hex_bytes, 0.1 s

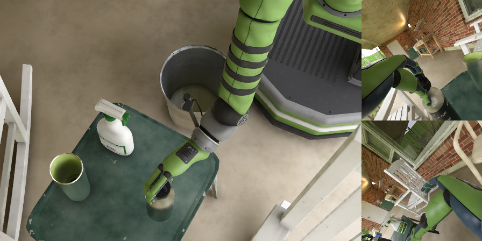R 32 1098 1244, -18 14 -97, -98 6 19, 118, tips 15 -28 141, 23 110 144, 6 110 144. L -9 1135 316, -32 88 -34, 61 47 64, 50, tips 15 -8 147, 23 -73 144, 6 -74 144. Camera 1834, 3 92 39, 100 -3 0

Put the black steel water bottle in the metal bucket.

8008008008008008000008008008008008008008008008008017F47DF800800800B51800800800800800800800800800
